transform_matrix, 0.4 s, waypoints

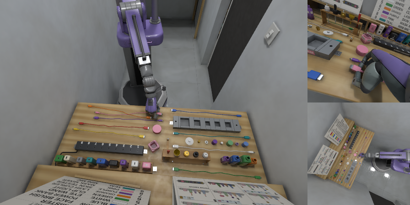R 648 121 11, 11 33 -94, 95 -32 0, 0, tips 18 34 104, 19 60 104, 7 32 73, -8 28 66, -17 30 58. Base. Camera 1130 62 891, -55 4 -83, 9 100 -2
matrix: 0.300 0.947 0.110 0.648 0.890 -0.320 0.326 0.121 0.344 0.000 -0.939 0.011; gripper: 0.000; thumb: 0.018 0.034 0.104; index: 0.019 0.060 0.104; middle: 0.007 0.032 0.073; ring: -0.008 0.028 0.066; little: -0.017 0.030 0.058
base: 0.000 0.000 0.000

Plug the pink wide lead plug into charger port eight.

matrix: 0.317 0.944 0.088 0.651 0.903 -0.329 0.277 0.110 0.290 -0.009 -0.957 0.067; thumb: 0.018 0.037 0.102; index: 0.020 0.055 0.102; middle: 0.007 0.033 0.070; ring: -0.008 0.028 0.064; little: -0.017 0.031 0.057
